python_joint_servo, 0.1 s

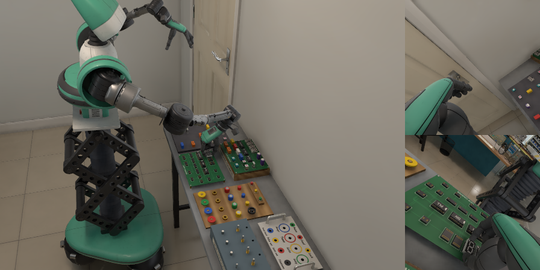R joints 66 24 -82 55 90 -104 -148, 450 -182 20, 0 0 -100, -100 -1 0, 12, tips 15 29 124, 16 66 125, 6 45 62, -10 43 55, -22 42 51. L joints 83 68 -50 134 74 -97 59, 400 201 390, 0 0 -100, -100 0 0, 96, tips 15 12 123, 21 -106 124, 4 -106 125, -13 -107 122, -28 -104 102. Torso joints 300. Base. Camera 30 -1479 1119, 23 77 -59, 96 -27 2
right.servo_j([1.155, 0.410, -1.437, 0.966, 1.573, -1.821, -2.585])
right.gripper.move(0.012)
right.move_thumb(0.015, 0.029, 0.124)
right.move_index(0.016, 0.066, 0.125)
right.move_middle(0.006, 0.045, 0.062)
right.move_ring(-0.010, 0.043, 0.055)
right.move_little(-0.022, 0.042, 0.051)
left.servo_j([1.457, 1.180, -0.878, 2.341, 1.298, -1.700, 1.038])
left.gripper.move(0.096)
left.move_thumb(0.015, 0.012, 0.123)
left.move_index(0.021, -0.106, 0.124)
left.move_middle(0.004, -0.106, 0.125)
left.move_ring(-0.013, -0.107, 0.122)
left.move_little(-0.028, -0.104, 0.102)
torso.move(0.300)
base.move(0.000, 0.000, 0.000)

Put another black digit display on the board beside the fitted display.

right.servo_j([1.155, 0.412, -1.436, 0.969, 1.573, -1.822, -2.583])
right.gripper.move(0.000)
right.move_thumb(0.015, 0.030, 0.124)
right.move_index(0.016, 0.065, 0.125)
right.move_middle(0.007, 0.045, 0.063)
right.move_little(-0.021, 0.041, 0.051)
